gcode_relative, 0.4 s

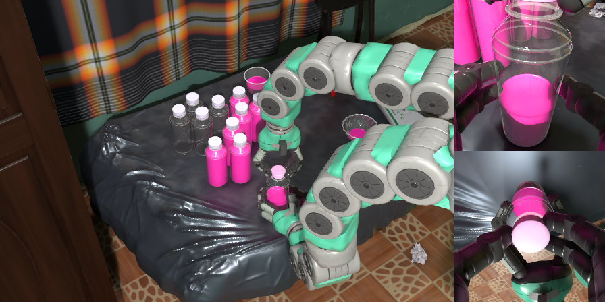R 746 62 147, 0 0 -100, -63 -78 0, 24, tips 0 -21 145, 12 20 146, -12 20 146. L 742 62 68, 82 -52 -24, -54 -84 0, 46, tips 0 31 145, 12 -31 147, -12 -32 147. Camera 177 814 1240, 47 -48 -74, -74 -67 -3

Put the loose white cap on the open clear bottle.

T1 G91 G1 X0.0 Y-0.2 Z0.0 A0.0 B0.0 C-0.6 S29.0
T1 M100 (thumb) 0.0 -15.9 4.8
T1 M100 (index) 0.0 13.0 3.2
T1 M100 (middle) 0.0 12.6 2.9
T2 G91 G1 X0.0 Y-0.2 Z0.0 A0.0 B0.0 C0.0 S30.8
